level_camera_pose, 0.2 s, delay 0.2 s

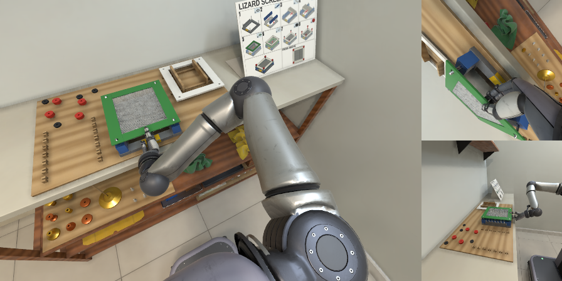R -203 459 351, -36 -29 88, -15 95 26, 0, tips 12 33 104, 20 45 104, 6 46 105, -9 36 47. Base. Head -27 56. Camera 1415, 0 83 56, 100 0 0
R449615338464471588485595526000t500500500i500500500m500500500r500500500 B500500500 E500500

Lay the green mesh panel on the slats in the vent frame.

R449615337464470588485595526000t502521490i498495498m499492497
